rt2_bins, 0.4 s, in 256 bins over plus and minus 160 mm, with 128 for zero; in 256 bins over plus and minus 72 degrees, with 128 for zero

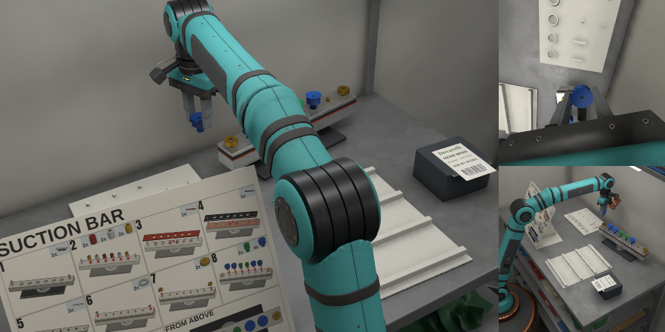R 820 -238 163, 0 1 -100, 98 18 0, 36. Base. Camera -123 393 849, 63 -51 -59, -65 -76 -4

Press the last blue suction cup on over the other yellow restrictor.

0 114 45 130 128 128 129 194 128 128 128
